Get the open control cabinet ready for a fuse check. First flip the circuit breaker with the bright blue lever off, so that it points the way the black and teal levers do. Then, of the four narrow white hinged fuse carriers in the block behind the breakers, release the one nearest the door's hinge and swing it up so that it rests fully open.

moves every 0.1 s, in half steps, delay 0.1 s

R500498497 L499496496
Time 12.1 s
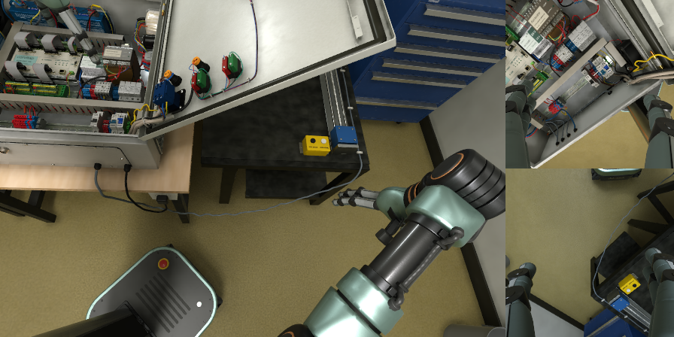C565 R580622274500600500428500569126t500425646i512574647m488574647e527583218 L417614371500600500572500431126t500575645i512426647m488426647e357526327

L500498497501512501500
L501502499504532502500
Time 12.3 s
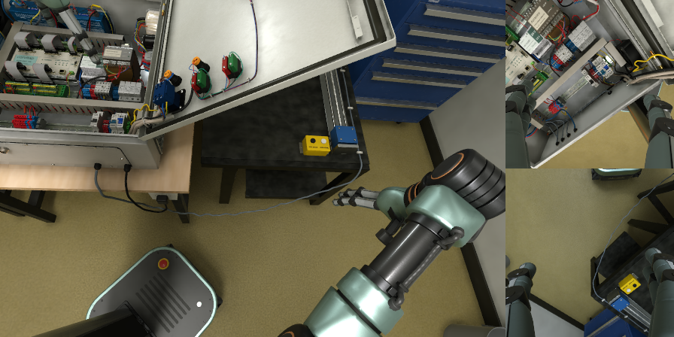C565 R580622274500600500428500569126t500425646i512574647m488574647e527583218 L417614371500600500572500430126t500575645i512426647m488426647e357526327

L504504499506556503500
L506506500508574506500
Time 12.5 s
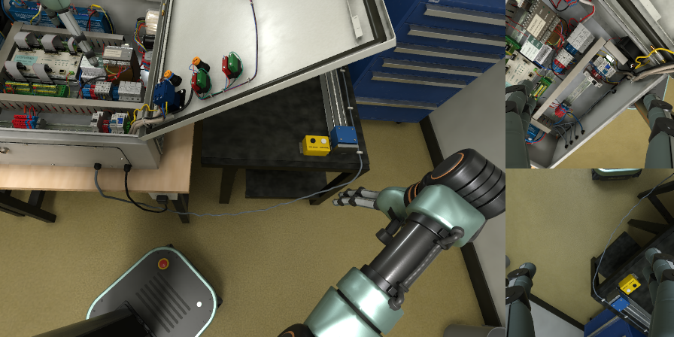C565 R580622274500600500428500569126t500425646i512574647m488574647e527583218 L418615372499600502556502417126t500575645i512426647m488426647e357532325

L510508502508582506500
L510508505508584506500
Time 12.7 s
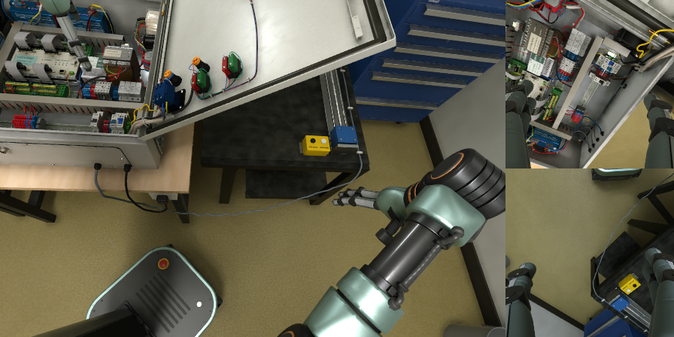C565 R580622274500600500428500569126t500425646i512574647m488574647e527583218 L418616372498600505536505407126t500575645i512426647m488426647e357535325

L508508503508586506500
L508508503510586508500
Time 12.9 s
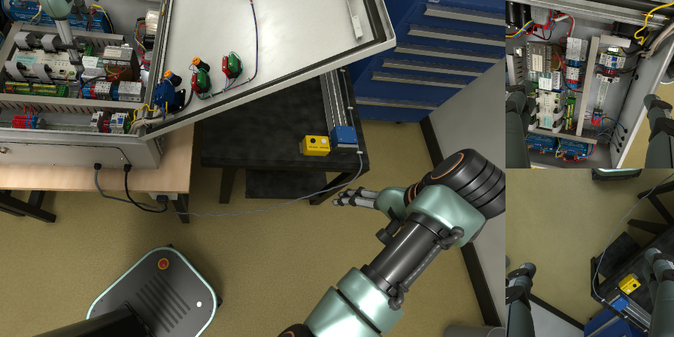C565 R580622274500600500428500569126t500425646i512574647m488574647e527583218 L420617373498600508507508401126t500575645i512426647m488426647e358540323

L508510503510588508500
L508510503508588506500
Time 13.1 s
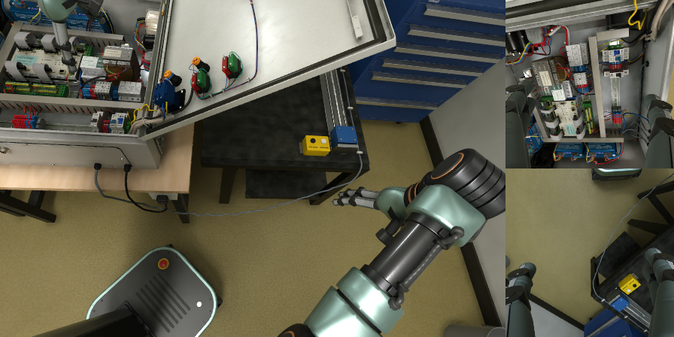C565 R580622274500600500428500569126t500425646i512574647m488574647e527583218 L421618374498599513468512406126t500575645i512426647m488426647e358544321

L508510503508586506500
L508508503508586506500
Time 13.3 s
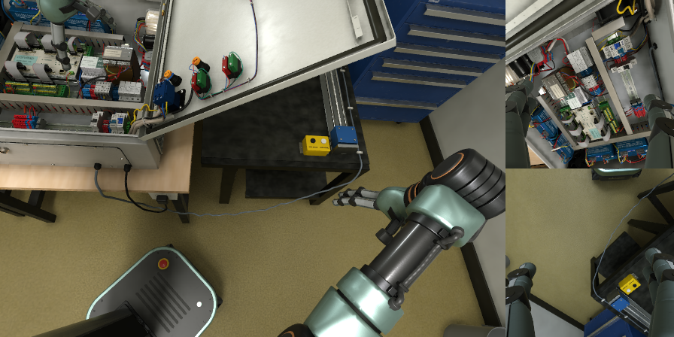C565 R580622274500600500428500569126t500425646i512574647m488574647e527583218 L421619375500599515447513416126t500575645i512426647m488426647e358544321

L508508503508586506500
L507508505508588506500
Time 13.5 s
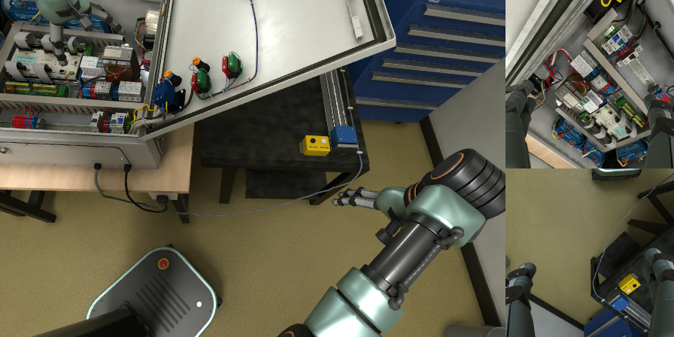C565 R580622274500600500428500569126t500425646i512574647m488574647e527583218 L423621376504598518419513442126t500575645i512426647m488426647e357544320

L507510505508586506500
L510508505508586506500
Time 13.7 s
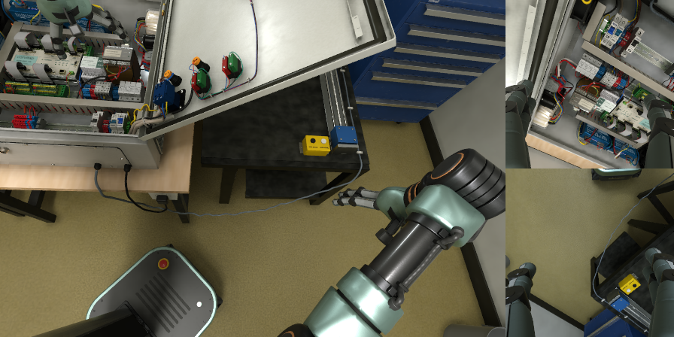C565 R580622274500600500428500569126t500425646i512574647m488574647e527583218 L423622376506598519408513463126t500575645i512426647m488426647e357544320

L508510503508586506500
L507508505508584506500
